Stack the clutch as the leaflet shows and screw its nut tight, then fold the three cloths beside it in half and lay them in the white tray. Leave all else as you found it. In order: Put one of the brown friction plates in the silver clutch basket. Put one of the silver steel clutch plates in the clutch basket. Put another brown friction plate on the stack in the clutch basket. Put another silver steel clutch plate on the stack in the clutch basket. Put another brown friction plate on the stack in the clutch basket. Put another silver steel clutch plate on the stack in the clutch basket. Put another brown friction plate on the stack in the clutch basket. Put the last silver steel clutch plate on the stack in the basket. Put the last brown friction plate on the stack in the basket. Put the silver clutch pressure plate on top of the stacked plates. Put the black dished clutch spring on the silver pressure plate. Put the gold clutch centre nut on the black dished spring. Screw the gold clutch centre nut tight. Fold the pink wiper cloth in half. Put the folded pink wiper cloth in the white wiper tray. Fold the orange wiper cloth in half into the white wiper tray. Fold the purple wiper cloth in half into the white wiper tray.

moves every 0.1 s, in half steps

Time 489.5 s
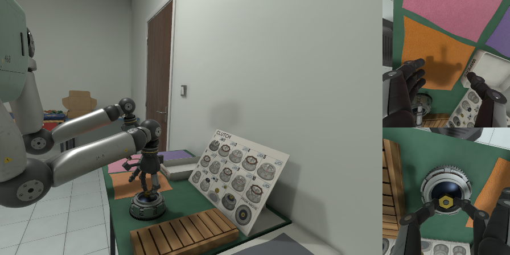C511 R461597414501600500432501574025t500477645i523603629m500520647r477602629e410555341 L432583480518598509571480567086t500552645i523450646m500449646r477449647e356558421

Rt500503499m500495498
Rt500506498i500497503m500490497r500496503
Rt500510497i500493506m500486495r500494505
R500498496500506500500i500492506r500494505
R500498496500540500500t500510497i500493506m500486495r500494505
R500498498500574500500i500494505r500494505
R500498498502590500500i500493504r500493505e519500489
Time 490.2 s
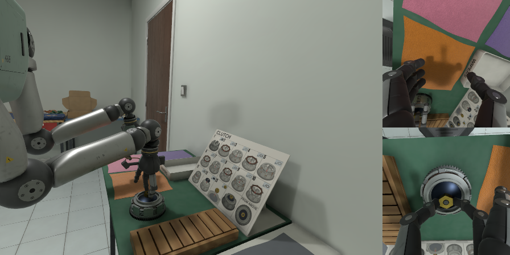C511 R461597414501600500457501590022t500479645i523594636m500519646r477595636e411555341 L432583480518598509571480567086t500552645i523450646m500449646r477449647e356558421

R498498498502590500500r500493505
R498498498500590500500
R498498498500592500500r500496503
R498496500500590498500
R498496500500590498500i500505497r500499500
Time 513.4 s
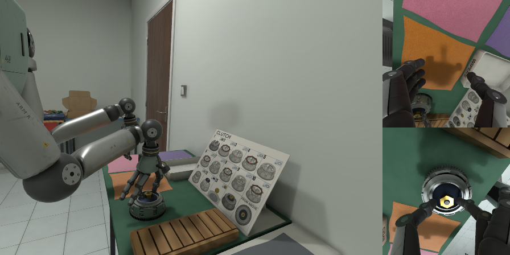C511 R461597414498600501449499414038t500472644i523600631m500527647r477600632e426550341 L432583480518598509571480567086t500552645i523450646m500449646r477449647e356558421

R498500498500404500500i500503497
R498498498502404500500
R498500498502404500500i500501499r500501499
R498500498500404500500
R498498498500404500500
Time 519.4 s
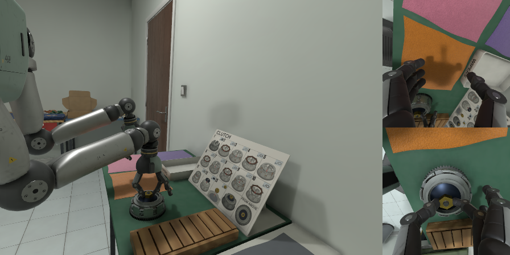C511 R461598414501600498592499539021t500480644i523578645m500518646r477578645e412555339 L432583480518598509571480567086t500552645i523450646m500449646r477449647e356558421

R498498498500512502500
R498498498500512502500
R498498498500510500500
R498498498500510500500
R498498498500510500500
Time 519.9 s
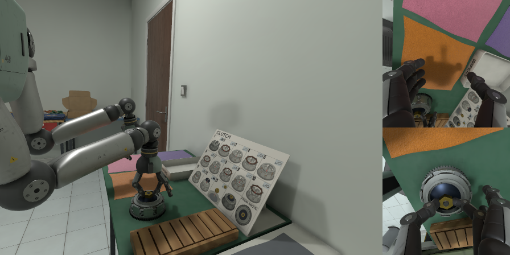C511 R461598414501600498595500531021t500480644i523578645m500518646r477578645e413555339 L432583480518598509571480567086t500552645i523450646m500449646r477449647e356558421

R498498498500512500500
R498498498500512502500
R498498498500510502500
R498498498500510500500
R498498498500510500500
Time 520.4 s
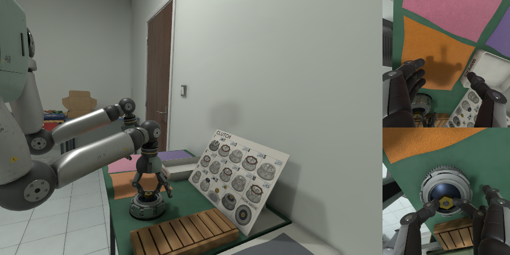C511 R461598414501600498597499523021t500480644i523578645m500518646r477578645e413555339 L432583480518598509571480567086t500552645i523450646m500449646r477449647e356558421

R498498498500512500500
R498498498498512500500
R498498498498510502500
R498498498500510502500
R498498498500512500500
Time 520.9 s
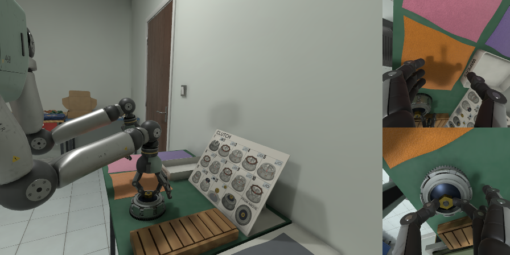C511 R461598414501600498599500514021t500480645i523578645m500518646r477578645e414555339 L432583480518598509571480567086t500552645i523450646m500449646r477449647e356558421

R498498498500512500500
R498498498500512502500
R498498498500518502500
R498498498500526500500
R498498498500528500500
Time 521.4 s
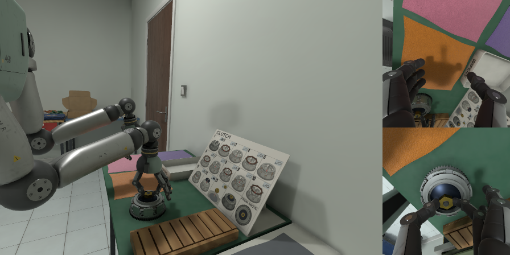C511 R461598414500600498600500499021t500480644i523578645m500518646r477578645e414555339 L432583480518598509571480567086t500552645i523450646m500449646r477449647e356558421

R498498498500528500500
R498498498500530500500
R498498498500528502500
R498498498500522502500
R498498498500516500500
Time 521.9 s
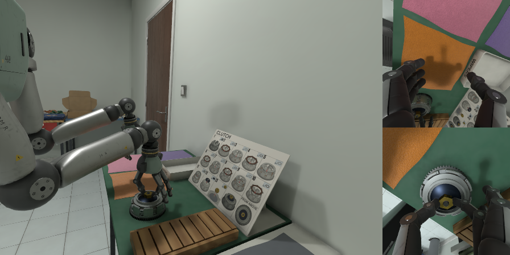C511 R461598414500600498597500476021t500480644i523578645m500518646r477578645e415554339 L432583480518598509571480567086t500552645i523450646m500449646r477449647e356558421

R498498498500512500500
R498498498500510500500
R498498498500510502500
R498498498500498500500
hold
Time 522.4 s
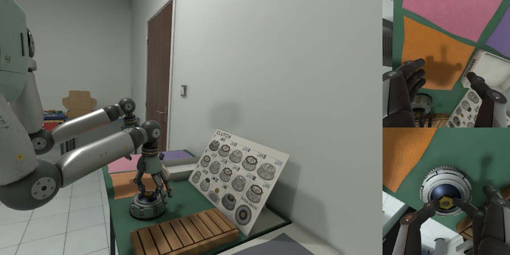C511 R461598414500600498596499472021t500480644i523578645m500518646r477578645e416554339 L432583480518598509571480567086t500552645i523450646m500449646r477449647e356558421

hold
hold
hold
R500498498500506500500
R500498498500512500500
R500498498502516500500
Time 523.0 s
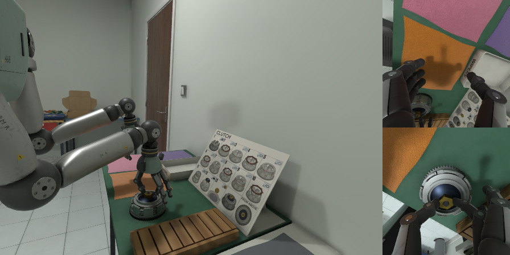C511 R461598414500600498595499469021t500480644i523578645m500518646r477578645e416554339 L432583480518598509571480567086t500552645i523450646m500449646r477449647e356558421

R500498498502516500500
R500498498500516500500
R500498498500514502500
R500498498500512502500
R498498498500510500500
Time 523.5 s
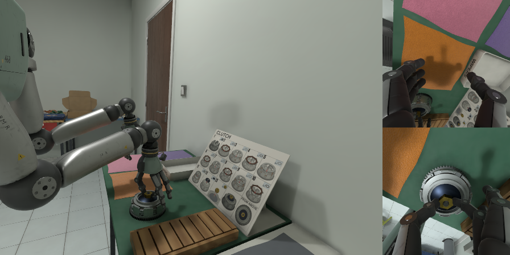C511 R461598414500600498591500458021t500480644i523578645m500518646r477578645e416554339 L432583480518598509571480567086t500552645i523450646m500449646r477449647e356558421

R498498498500508500500
R500498498500506500500
R500498498500506500500
R500498498500508500500
R500498498500512500500
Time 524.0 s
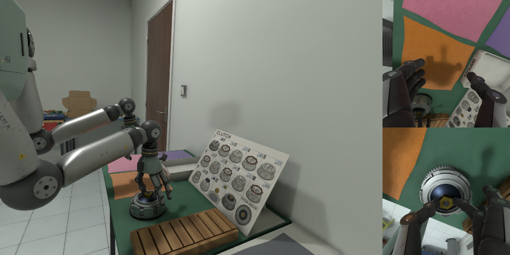C511 R461598414500600498589499454021t500480644i523578645m500518646r477578645e417554339 L432583480518598509571480567086t500552645i523450646m500449646r477449647e356558421

R500498498500514500500
R500498498500516502500
R500498498500516502500
R500498498500516500500
R498498498502516500500
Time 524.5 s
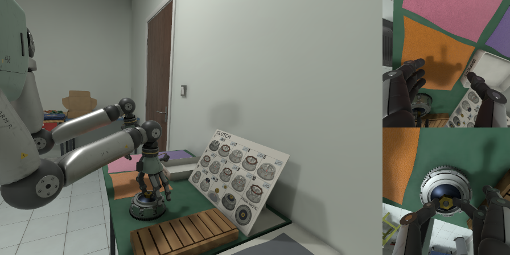C511 R461598414499600498582499443021t500480644i523578645m500518646r477578645e417554339 L432583480518598509571480567086t500552645i523450646m500449646r477449647e356558421

R500498498502516500500
R500498498500516500500
hold
hold
hold
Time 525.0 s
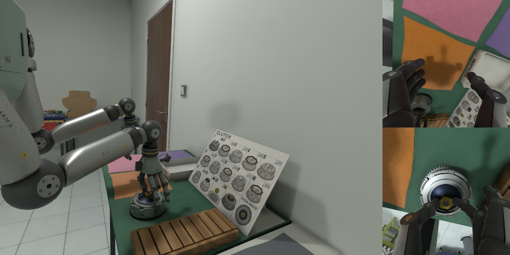C511 R461598414500600498577499436021t500480644i523578645m500518646r477578645e418554339 L432583480518598509571480567086t500552645i523450646m500449646r477449647e356558421

R498498498500508500500
R498498498500514500500
R498498498500516500500
R498498498500516500500
R498498498500516500500
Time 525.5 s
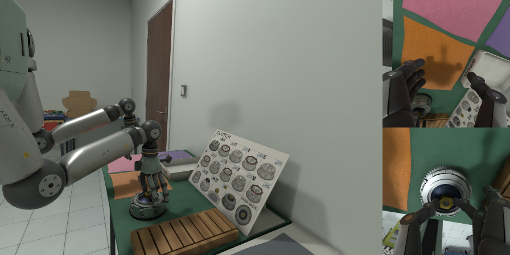C511 R461598414500600498571499429021t500480644i523578645m500518646r477578645e418554339 L432583480518598509571480567086t500552645i523450646m500449646r477449647e356558421

R500498498500516500500
R500498498502518500500
R500498498502518500500
R498498498500514502500
R498498498500510502500
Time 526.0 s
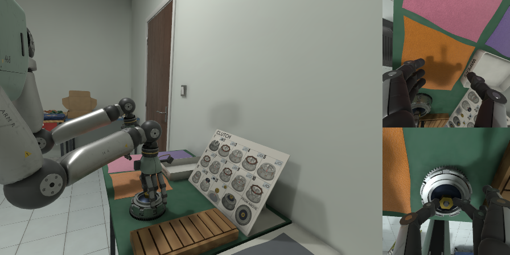C511 R461598414499600499562499422022t500479645i523578645m500519646r477578645e419553339 L432583480518598509571480567086t500552645i523450646m500449646r477449647e356558421

R498498498500508500500
R498500498500508500500
R498498498500498500500
hold
hold
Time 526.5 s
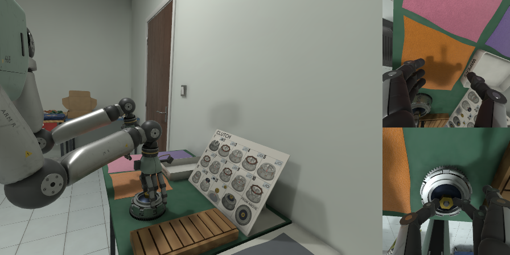C511 R461598414499600498563499422022t500479645i523578645m500519646r477578645e419553339 L432583480518598509571480567086t500552645i523450646m500449646r477449647e356558421

hold
hold
R498498498500502500500t500513495m500481493
R498498498500498500500t500501500m500499500
R500498498502496500500t500499500m500501500
R500498498502496502500t500499500
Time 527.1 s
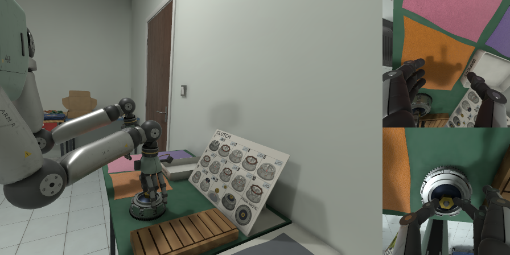C511 R461598414499600499565500424026t500478645i523578645m500521647r477578645e419553339 L432583480518598509571480567086t500552645i523450646m500449646r477449647e356558421

R500496498t500499500
R498494498500500500500m500500499
R498490498t500495500i500502499m500504500r500502499
R500484498t500490500i500512494m500509500r500513493
R500474498500496500500i500517491m500510500r500514492
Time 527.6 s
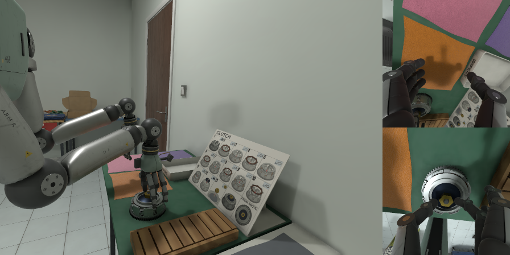C511 R461596414499600499566500425037t500472645i523584642m500526647r477584642e419553339 L432583480518598509571480567086t500552645i523450646m500449646r477449647e356558421

R498464498500492500500t500494500m500506500r500514492
R498454498500486500500i500513491r500511492
R500446500500480500500i500508493r500510492
R498454500500478500500i500506495r500508493e498498510
R498468498500482500500i500504496r500506495e481502513
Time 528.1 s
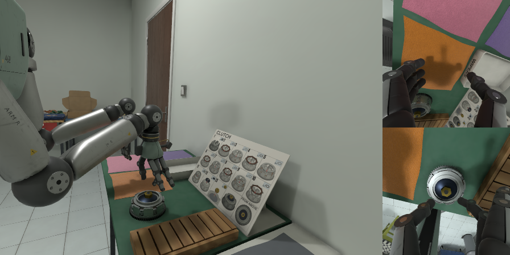C511 R461584414499600498577499436045t500468645i523598633m500531647r477600631e422552340 L432583480518598509571480567086t500552645i523450646m500449646r477449647e356559421

R498484496500490500500e485502511
hold
Ri500502498
hold
R498498500
R498488500i500502498e500488504 L498488498e502490502
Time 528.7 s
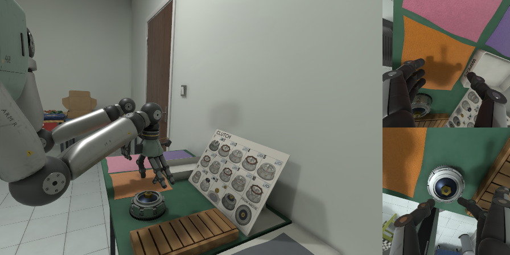C511 R461583414500600498579499438045t500468645i523597634m500531647r477603629e420553341 L432583480518598509571480567086t500552645i523450646m500449646r477449647e356558421

R498472498e500472502 L498472498e502472502
R498458498e500460502 L498458498e502460502
R498456496e500456502 L498454498e502458504
R500460496e500458502 L500460498e500458504
R500472498e500468502 L500472498e500468502
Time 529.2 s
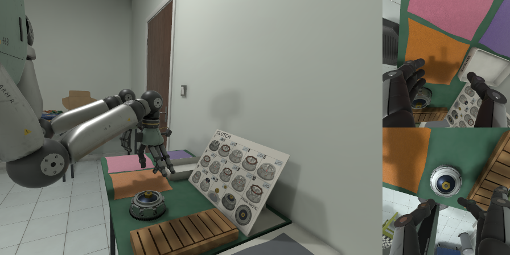C511 R461572414500600498579499438045t500468645i523596635m500531647r477603629e420543340 L432572480518598509571480567086t500552645i523450646m500449646r477449647e357549421

hold
hold
hold
hold
L498496498
Rt500499500i500508493m500501500
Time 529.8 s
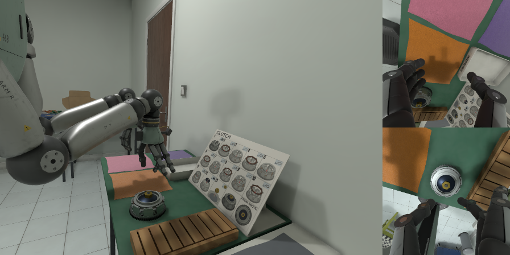C511 R461572414500600498579499438045t500468645i523596635m500531647r477603629e420541341 L432572480518598509571480567086t500552645i523450646m500449646r477449647e356547421

Rt500491502i500503497m500509502r500495504
Rt500476504i500493505m500519503r500485511
Rt500465502i500481511m500534501r500479514
Rt500463497i500484509m500534498r500477513
Rt500475496i500490504m500522497r500483508
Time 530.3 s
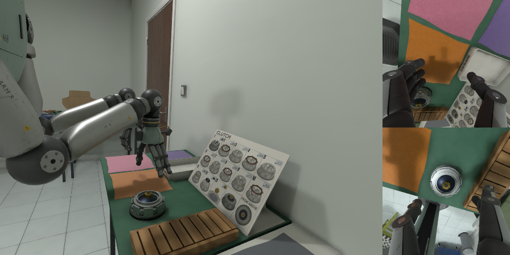C511 R461572414500600498579499438113t500434648i523578646m500565649r477580644e420541341 L432572480518598509571480567086t500552645i523450646m500449646r477449647e356547421

Ri500498500m500513497
Rt500493498r500496502
Ri500498500
Rm500502500
Rt500499500i500497501 B501501501
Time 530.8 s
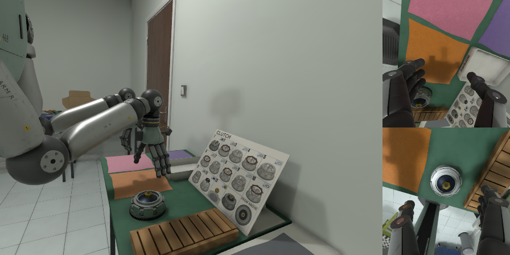C511 R461572414500600498579499438126t500424645i523575646m500574646r477574647e420541341 L432572480518598509571480567086t500552645i523450646m500449646r477449647e356547421

B506506505
B514515512
B522524519
B529533525
B535539530
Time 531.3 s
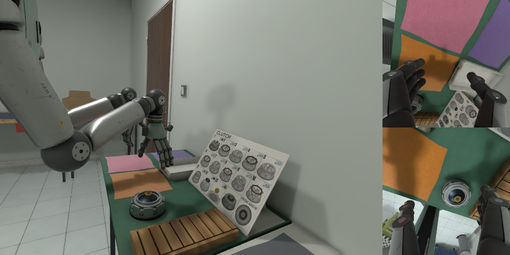C511 R461572436500600499583500444126t500424645i523574647m500574647r477574647e424541357 L428572500517598511567480572086t500552645i523450646m500449646r477449647e357547434

B539544533
B541547536
B541547536
B540546536
B536541532
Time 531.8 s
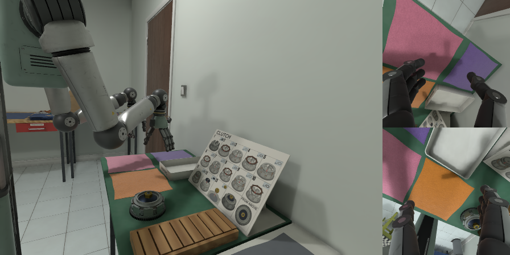C511 R457572485500600498589499455126t500424645i523574647m500574647r477574647e431541400 L415572543516598513556480580086t500552645i523450646m500449646r477449647e354547467

B531536528
B527530523
B520521517
B511512510
hold
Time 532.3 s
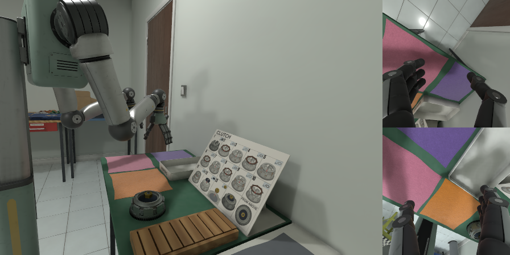C511 R452572507500600498592499461126t500424645i523574647m500574647r477574647e432542424 L407572563515598513551481584086t500552645i523450646m500449646r477449647e350547485

hold
hold
hold
hold
hold
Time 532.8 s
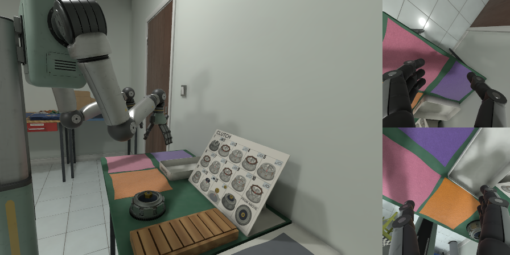C511 R452572506500600498592499461126t500424645i523574647m500574647r477574647e432541424 L407572562515598514551480584086t500552645i523450646m500449646r477449647e350547485

hold
hold
hold
hold
R496498498500496500500t500503500i500497500m500497500r500497500 L500500494500502502500t500498500i500503500m500503500r500503500
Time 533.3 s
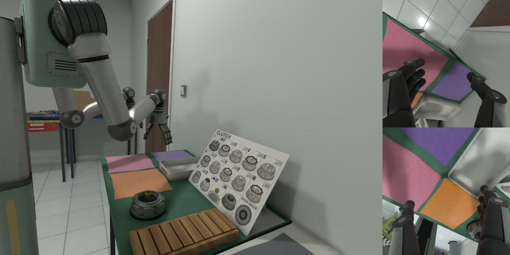C511 R452572506500600498592499462126t500424645i523574647m500574647r477574647e432541424 L407572562515598514551480584086t500552645i523450646m500449646r477449647e350547485

R490500498500490500500t500507500i500493500m500493500r500494500 L498504492498504502500t500495500i500507500m500507500r500506500
R484500499500486500500t500509500i500491500m500491500r500491500 L495506488496506504500t500491500i500510500m500510500r500509500
R482500497502484500500t500510500i500490500m500490500r500490500 L495506486496508504500t500490500i500511500m500512500r500511500
R482502497502484500500t500509500i500490500m500490500r500489500 L495506484498510504500t500491500i500512500m500512500r500512500
R482504497500484500500t500508499i500489499m500489499r500489499 L497508484496508506500t500493500i500511500m500512500r500512500
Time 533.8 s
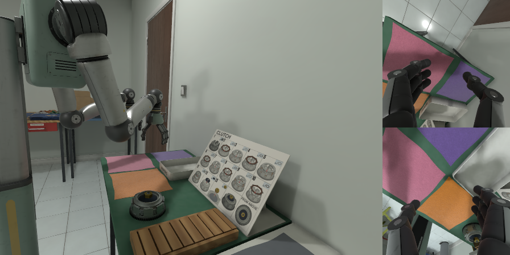C511 R448572506500600499597499475105t500437646i523560647m500560647r477560647e430542423 L406574559512599510558485580062t500543645i523463646m500463646r477462647e350547484

R482504497500482500500t500507499i500489499m500489499r500490499 L497508484496508506500t500494500i500505500m500505500r500505500
R480506499500482500500t500506500i500489500m500489500r500490500 L495508486496510506500t500492500i500505500m500505500r500505500
R480508499502484500500t500506500i500490500m500489500r500490500 L495510484496508504500t500495500r500503500
R480508497502484502500t500507499i500489500m500489500r500488500 L497510484496508504500t500495500i500502500
R480510495500482502500t500509499i500488500m500488500r500488500 L495512482496508506500t500499500m500501500r500501500
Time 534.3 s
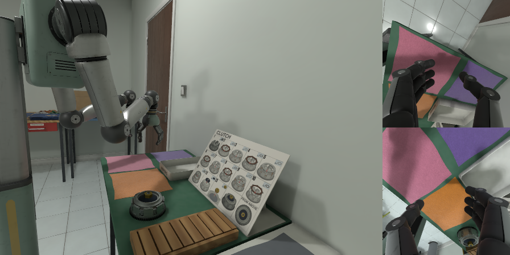C511 R442575506500600500600500491080t500446645i523544646m500543646r477544646e427543422 L405577555507600505565491576048t500535645i523469647m500469646r477469647e350547483

R480512497500482500500t500510500i500488500m500488500r500488500 L495512484498508506500t500494499i500503500m500503500r500503500
R478514497500484500500t500510500i500488500m500489500r500489500 L495514484498508504500t500497500i500501500m500501500r500501500
R478514497500484500500t500510500i500495500m500495500r500495500 L493516484496508504500t500496500i500502500m500502500r500502500
R478514497502482500500t500510500i500495500m500496500r500495500 L493518482496508506500t500499500i500499500m500499500r500499500
R478516497502482500500t500510500 L493520482496508506500
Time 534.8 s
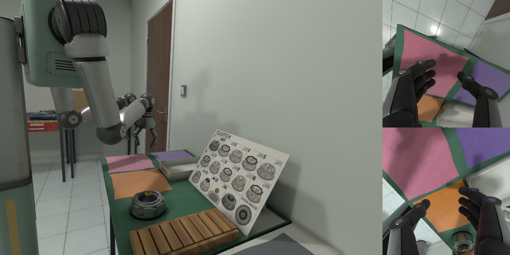C511 R437579506500600500600500508056t500459645i523532647m500532646r477532647e424544420 L403582551502600502570497571043t500532645i523470647m500470646r477470647e349548482

R476518497500484500500t500510500 L491522484496508504500t500501500r500499500
R476520499500484500500t500506499i500496499m500496499r500496499 L491522486498506502500
R476520497502482500500t500501500i500499500m500499500r500499500 L491522488498504502500
R474522495502482500500t500502500 L492524490
R476524497500484500500t500504499i500499500m500499500r500499500 L490524492500502500500e498500490
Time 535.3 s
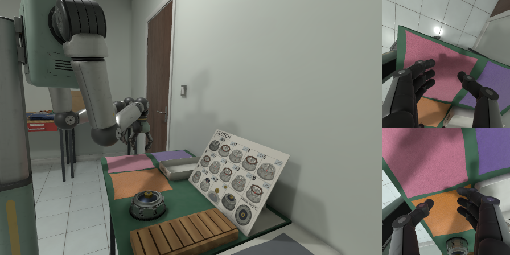C511 R430585506500600500597500524047t500465645i523530646m500530646r477530646e420545418 L401589548500600500574500568045t500532645i523470647m500470646r477469647e346548480

R474524497500484500500t500511498i500495499m500495499r500495499 L490524492e498500490
R474526497500484500500t500502500i500501500m500500501r500501500 L492524492e494500494
R474530497500484500500m500501501 L492524492e492500496
R474534497502484500500 L492524494e494502496
R476536497502486500500 L492526494e494502498
